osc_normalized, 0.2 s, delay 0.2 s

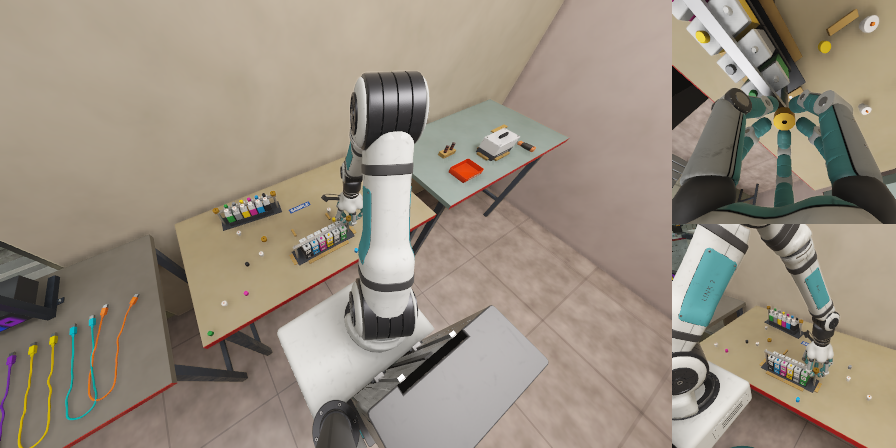R 453 -202 106, 0 0 -100, 3 -100 0, 32, tips 0 -24 146, 22 -7 146, 14 19 147, -14 20 147, -23 -7 147. Base. Camera 3 147 861, 49 -31 -82, -53 -85 0

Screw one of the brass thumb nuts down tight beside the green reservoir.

[0.000, 0.002, -0.001, 0.000, 0.001, 0.642, 0.60, 0.000, 0.000, 0.000, 0.000, 0.000, 0.000, 0.000, 0.000, 0.000, 0.000, 0.000, 0.000, 0.000, 0.000, 0.000, 0.000, 0.000, 0.000]
